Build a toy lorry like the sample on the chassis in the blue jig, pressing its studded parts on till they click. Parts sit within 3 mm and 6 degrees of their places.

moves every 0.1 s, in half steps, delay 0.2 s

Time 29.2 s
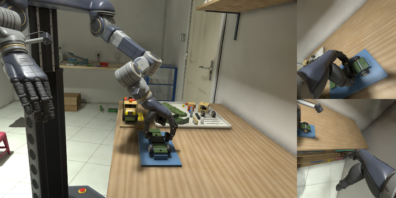C515 R432547381500600501579501439096t515488623i521606624m504606625r487607622l472604602e355548406 L513581426500600500400500492065t515493625i524413626m507413625r490457556l478458551e503528501

L500520502
L500518502
L498518502
L498516502
L500508502
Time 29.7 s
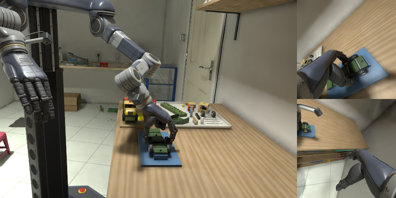C515 R432547381500600501579501439096t515488623i521606624m504606625r487607622l472604602e355548406 L513586426500600500400500492065t515493625i524413626m507413625r490457556l478458551e502529501

hold
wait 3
L502498504
hold
hold
hold
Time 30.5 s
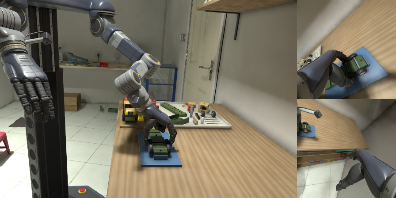C515 R432547381500600501579500439096t515488623i521606624m504606625r487607622l472604602e355548406 L514587426500600500400500492065t515493625i524413626m507413625r490457556l478458551e501530501

Lt500489500i500505500m500506500
Lt500501500i500501500m500501500
L500496502t500501500i500498500m500499500
L500492502t500502500i500497500m500497500
L500474502t500503500i500496500m500496500
L502452506i500496500m500496500e516480501
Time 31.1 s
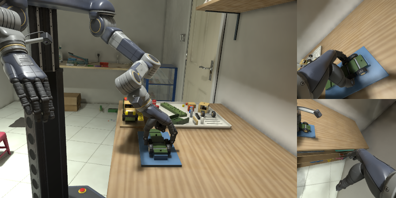C515 R432547381500600501579500439096t515488623i521606624m504606625r487607622l472604602e355548406 L514587426500600500400500492069t515496625i524411626m507412625r490457556l478458551e501530501

L521434521m500497500r500502502l500501502e525474515
L544430536t500502500r500501504l500501503e532472534
L569454556t500501500r500502507l501502506e533480560
L586482573l500501504e526492575
L592496581r500500504e520498585
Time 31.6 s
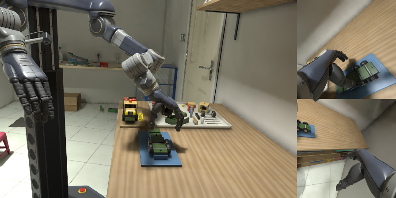C515 R432547381500600501579500439096t515488623i521606624m504606625r487607622l472604602e355548406 L520573431500600500400500492077t515499625i524407626m507407625r490458558l478459553e506525505

L588500585r500500502l500500502e514498585
L586500587500498500500r500500502e510496583
L583500588e504496580
L577500592r500500502l500500502e498496580
L575498594r500501501e492496578
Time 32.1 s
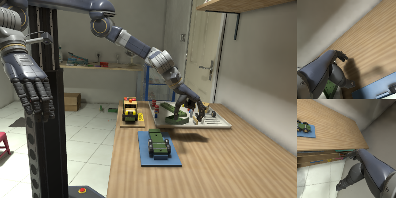C515 R432547381500600501579500439096t515488623i521606624m504606625r487607622l472604602e355548406 L545572454500600500400500491077t515500625i524407626m507407625r490459564l478460558e511524528

L573498598r500501501e488494575
L569500600e484494571
L563500601e480494567
L561498603e479494563
L556498607e477492561
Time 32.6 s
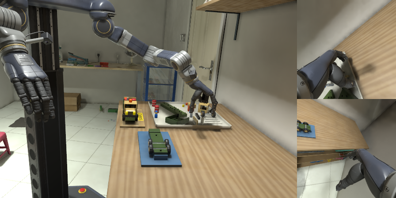C515 R432546381500600501579500439096t515488623i521606624m504606625r487607622l472604602e355548406 L565572480500600500400500491077t515500625i524407626m507407625r490460566l478460559e508522549

L554498609e475492557
L548498611e475492551
L544502608e474494547
L537516598e476500535
L530532582e479508521
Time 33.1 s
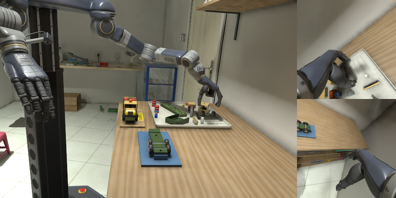C515 R432546381500600501579500439096t515488623i521606624m504606625r487607622l472604602e355548406 L580572510500600500400500491077t515500625i524407626m507407625r490460566l478460559e502520566

L515542549e488514505
L505540518e494516496
L500524502e498510494
L498506500
hold
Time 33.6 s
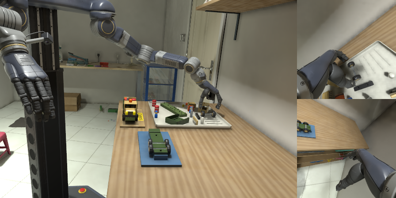C515 R432546381500600501579501439096t515488623i521606624m504606625r487607622l472604602e355548406 L586582525500600500400500491077t515500625i524407626m507407625r490460566l478460559e497522571

hold
hold
hold
L496498498
hold
hold
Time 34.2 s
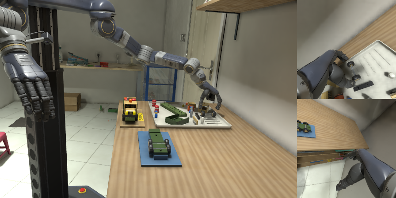C515 R432546381500600501579500439096t515488623i521606624m504606625r487607622l472604602e355548406 L586582525500600500400500491077t515500625i524407626m507407625r490460566l478460559e497523571

hold
L498514498
L498528496
L498530498
L498524500
L498514500
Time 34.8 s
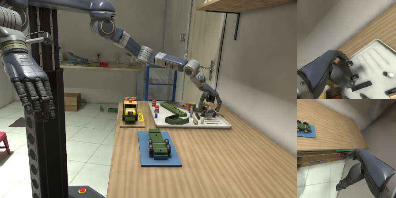C515 R432546381500600501579500439096t515488623i521606624m504606625r487607622l472604602e355548406 L585585524500600500400500491077t515500625i524407626m507407625r490460566l478460559e496524570

hold
L498498502
hold
Lt500497500i500503500m500504500
Lt500496500i500504500m500505500
Lt500496500i500504500m500505500
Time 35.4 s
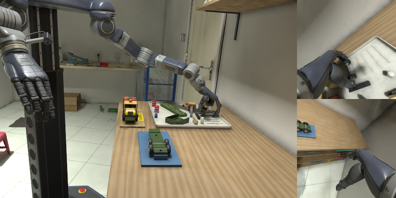C515 R432546381500600501579500439096t515488623i521606624m504606625r487607622l472604602e355548406 L585589524500600500400500491077t515500625i524407626m507407625r490460566l478460559e496526569

Lt500496500i500504500m500505500
Lt500496500i500504500m500505500
Lt500501500i500504500m499500500
Lt500496500i500501500m500502500
Lt500487500i500504500m500505499r500499498l501500498
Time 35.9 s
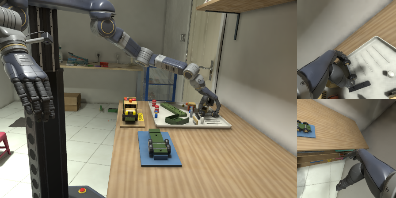C515 R432546381500600501579501439096t515488623i521606624m504606625r487607622l472604602e355548406 L585589524500600500400500491068t515496624i524412626m507413625r490460566l478460559e496526569

Lt501478499i499507500m500510499r500500497
Lt501477499i499510500m500511499l501500497
L498494500t501477498i499511499m500513498r500500497
L498472500i499512499r500500497l501500498
L498446500l500500498e507476512
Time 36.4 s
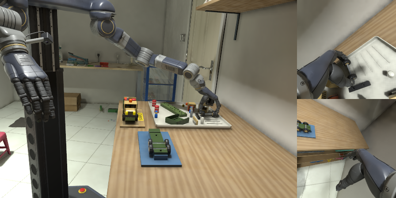C515 R432546381500600501579501439096t515488623i521606624m504606625r487607622l472604602e355548406 L585589524500600500400500491066t515494624i524413626m506413625r490460563l479460557e496526569

L492420494r500500497l500500498e511464517
L485406481e513462513
L467428448m499512498r500500497l500499498e516476497
L446462415e519494479
L435488396e520506467
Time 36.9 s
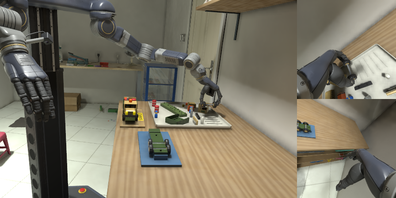C515 R432546381500600501579500439096t515488623i521606624m504606625r487607622l472604602e355548405 L584573522500600500400500491065t515494624i524414625m507414625r491460559l479460554e498519572

L433500396i500510500r499499499l500499498e522512457
L427504400e522512455
L423502404e521514451
L419502408i499511500r500499499e521514445
L417502410e519514441
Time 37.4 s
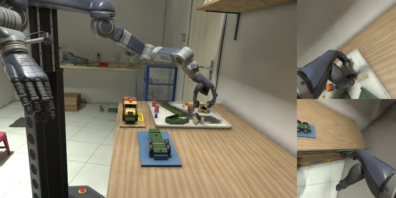C515 R432547381500600501579501439096t515488623i521606624m504606625r487607622l472604602e355548406 L568569496500600500400500491065t515494624i524414625m506414625r490459557l478459552e503521563

L414502413e517516437
L410502419t501477498r500498499e514516433
L406504423e512516429
L402502425e508514424
L400504429e502516420
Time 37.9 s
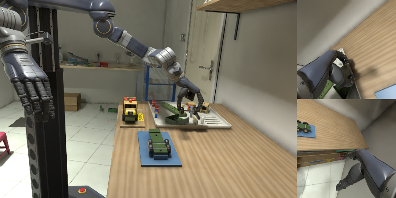C515 R432547381500600501579501439096t515488623i521606624m504606625r487607622l472604602e355548406 L545570471500600500400500491065t515494624i523414625m506414625r490458556l478459551e508525547

L399504435e496516420
L405516445e490520425
L418528454e485520437
L449538473
L478538491
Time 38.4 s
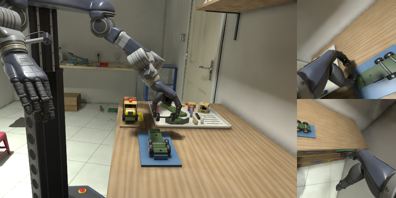C515 R432547381500600501579501439096t515488623i521606624m504606625r487607622l472604602e355548406 L518572452500600500400500491065t515494624i523414625m506414625r490457556l478459551e508529526

L496524500
L500506502
L500500502
hold
L500500502
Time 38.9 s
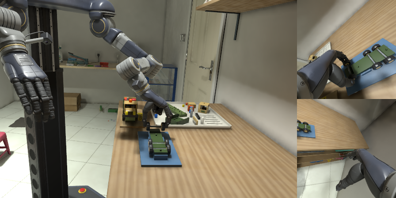C515 R432546381500600501579500439096t515488623i521606624m504606625r487607622l472604602e355548406 L512579448500600500400500491065t515494624i523414625m506414625r490457556l478459551e505533521

L500508502
L500518502
L500522502
L500520504
L500516502
L500514502
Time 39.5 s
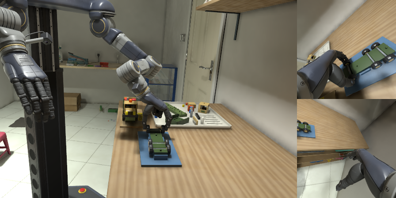C515 R432547381500600501579501439096t515488623i521606624m504606625r487607622l472604602e355548406 L512583448500600500400500491065t515494624i523414625m506414625r490457556l478459551e504534522

L498510502
hold
L500500502500502500500
hold
hold
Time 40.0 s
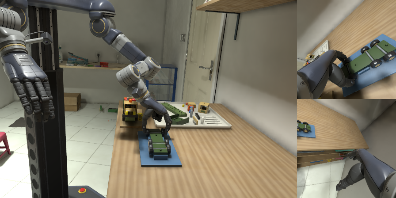C515 R432547381500600501579500439096t515488623i521606624m504606625r487607622l472604602e355548406 L512586448500600500400500491065t514494624i523414626m506414625r490457556l478459551e503536522

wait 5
L500498502t500488500i500505500m500506500
Lt500499500i500501500m500501500
Lt500502500i500498500m500499500
L498494502t500503500i500497500m500497500
L498482502t500503500i500496500m500496500e508490498
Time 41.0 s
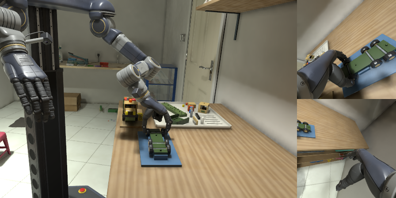C515 R432547381500600501579500439096t515488623i521606624m504606625r487607622l472604602e355548406 L512586448500600500400500492067t514495624i523413625m506413626r490457556l478459551e503535522

L500466502t500504500i500495500m500494500r500501502l500501501e510484497
L500454502r500503503l501503503e512482495
L498446502r500501505l500502505e512482493
L498454502t501500500i500499500r500501503e510486493
L500468502r500499505l500500502e506488494
